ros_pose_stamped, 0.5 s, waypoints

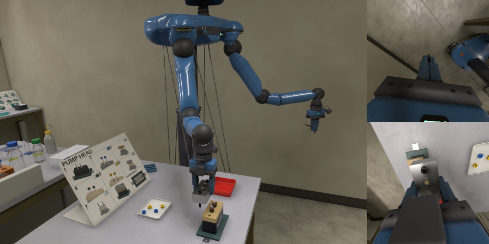R 468 -505 162, 0 0 -100, -92 -39 0, 54. L 521 480 177, 0 0 -100, -55 -84 0, 5. Base. Camera 1031 -1117 659, -71 66 -26, 69 72 -4
right_pose: {position: {x: 0.4676, y: -0.5048, z: 0.1624}, orientation: {x: 0.834, y: -0.552, z: -0.001, w: 0.000}}
right_gripper: {position: 0.0540}
left_pose: {position: {x: 0.5208, y: 0.4798, z: 0.1770}, orientation: {x: 0.959, y: -0.285, z: 0.001, w: 0.001}}
left_gripper: {position: 0.0054}
base: {forward: 0.0000, left: 0.0000, turn_left: 0.000}

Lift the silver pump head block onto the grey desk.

right_pose: {position: {x: 0.3940, y: -0.5497, z: 0.0816}, orientation: {x: 0.834, y: -0.552, z: -0.001, w: 0.001}}
right_gripper: {position: 0.0399}
left_pose: {position: {x: 0.5197, y: 0.4801, z: 0.1774}, orientation: {x: 0.959, y: -0.285, z: 0.001, w: 0.000}}
left_gripper: {position: 0.0000}
